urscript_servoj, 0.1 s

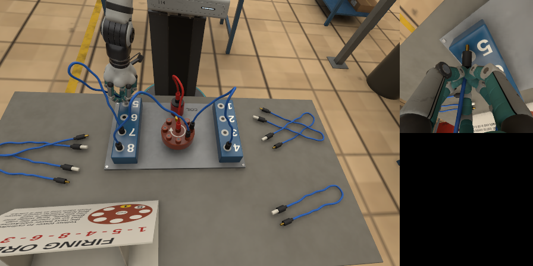R joints 16 34 117 -14 24 -10, 523 -158 911, 7 -12 -99, 99 12 5, 7, tips 0 -9 145, 6 -1 142, 3 9 145, -9 12 145, -14 -2 144. Torso joints 755. Base. Camera 1055 63 1537, -54 9 -84, -2 99 12
servoj([0.2795, 0.5925, 2.0344, -0.2415, 0.4259, -0.1801])
rq_move(244)
set_thumb([0.000, -0.009, 0.145])
set_index([0.006, -0.001, 0.142])
set_middle([0.003, 0.009, 0.145])
set_ring([-0.009, 0.012, 0.145])
set_little([-0.014, -0.002, 0.144])
set_torso([0.755])
set_base([0.000, 0.000, 0.0000])

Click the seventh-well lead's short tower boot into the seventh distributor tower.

servoj([0.2782, 0.5983, 2.0421, -0.2478, 0.4219, -0.1726])
rq_move(255)
set_thumb([0.000, -0.003, 0.141])
set_index([0.000, 0.000, 0.139])
set_middle([-0.002, -0.003, 0.138])
set_ring([-0.001, 0.001, 0.138])
set_little([-0.002, -0.001, 0.138])
set_base([0.000, 0.000, -0.0002])
